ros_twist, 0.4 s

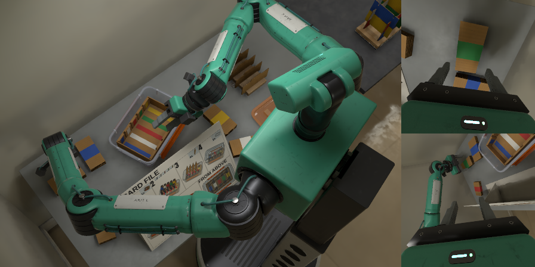R 435 112 381, 39 60 -70, -41 -57 -71, 50. L 692 340 75, -1 0 -100, 97 -24 -1, 84. Base. Camera -10 584 1749, 22 -35 -91, -80 -60 3

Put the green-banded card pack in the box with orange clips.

right_twist: {linear: {x: 0.000, y: 0.000, z: 0.000}, angular: {x: 0.00, y: 0.00, z: 0.00}}
right_gripper: {position: 0.050}
left_twist: {linear: {x: 0.000, y: 0.000, z: -0.019}, angular: {x: 0.00, y: 0.00, z: 0.00}}
left_gripper: {position: 0.084}
cmd_vel: {linear: {x: 0.000, y: 0.000}, angular: {z: 0.000}}
